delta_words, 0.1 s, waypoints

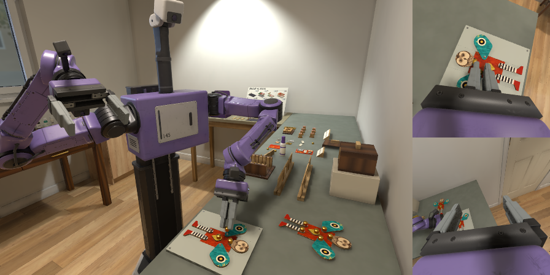R -214 89 429, 64 48 -59, -68 1 -73, 94. L 44 424 534, -22 75 -63, -94 0 33, 12. Base. Camera 472, -1 29 96, 100 4 0

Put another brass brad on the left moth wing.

R left 1 up 1 L down 2 near 1 tipaway 0 close 12 B501500500
